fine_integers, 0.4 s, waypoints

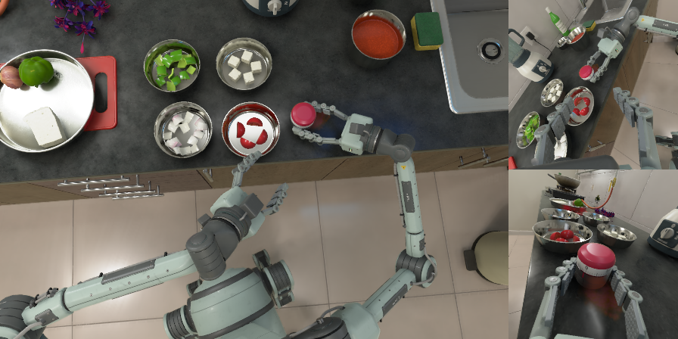R 567 -402 24, 71 64 -31, 67 -74 0, 60. L 456 -239 168, 41 -66 -63, -91 -29 -29, 77. Camera 354 -158 915, 16 -8 -98, -41 -91 0
56714,-40179,2365,-20985,-8082,-15283,6021,45634,-23909,16764,20076,-16850,11848,7748

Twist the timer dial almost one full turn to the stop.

56717,-40180,2359,-20976,-8084,-15297,7935,45625,-23892,16778,20070,-16847,11856,7749
